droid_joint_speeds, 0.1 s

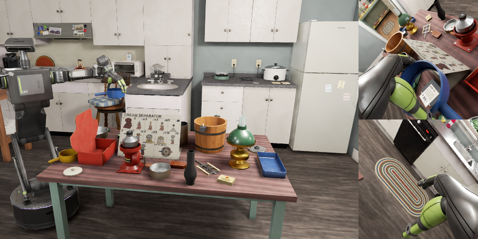R joints 90 55 -67 114 61 -107 77, 487 -279 370, 0 0 -100, 87 -49 0, 96, tips 15 -12 123, 24 105 125, 6 107 125, -10 41 66, -21 39 60. L joints 97 51 -73 73 61 -87 43, 611 408 397, 0 0 -100, -89 -45 1, 96, tips 16 19 120, 22 -110 122, 4 -109 125, -12 -105 123, -28 -103 103. Torso joints 431. Base. Camera 2242 -411 748, -73 62 -30, 65 76 1

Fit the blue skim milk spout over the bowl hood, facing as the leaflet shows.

[0.00, -0.01, 0.00, -0.01, 0.00, 0.00, 0.00, 0.00, 0.000, 0.000, 0.000, 0.000, 0.000, 0.000, 0.000, 0.000, 0.000, 0.000, 0.000, 0.000, 0.000, 0.000, 0.000, 0.00, -0.01, 0.00, -0.02, 0.00, 0.01, -0.01, 0.00, 0.000, 0.000, 0.000, 0.000, 0.000, 0.000, 0.000, 0.000, 0.000, 0.000, 0.000, 0.000, 0.000, 0.000, 0.000, 0.000, 0.013, 0.002, 0.00]
